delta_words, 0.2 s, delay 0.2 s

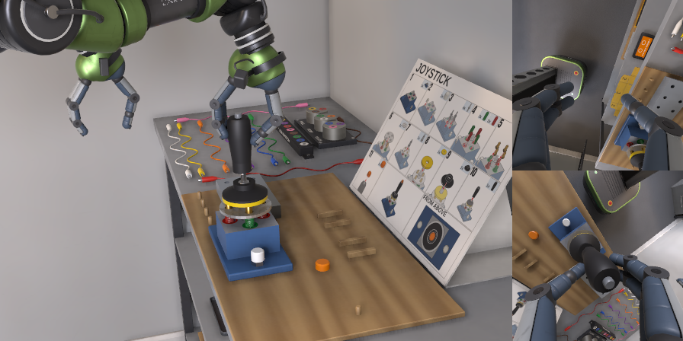R -45 371 1089, -28 96 7, -93 -29 24, 33, tips 0 -25 145, 12 25 146, -12 25 146. L -313 400 1271, -6 100 -3, 91 7 40, 68, tips 0 43 145, 12 -42 146, -12 -42 147. Base. Camera 601, -2 37 93, 100 6 0

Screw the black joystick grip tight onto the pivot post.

R down 9 close 15t500513496i500489497m500489497 L right 0 tipaway 0 open 1t500500500i500500500m500499500 B500500500
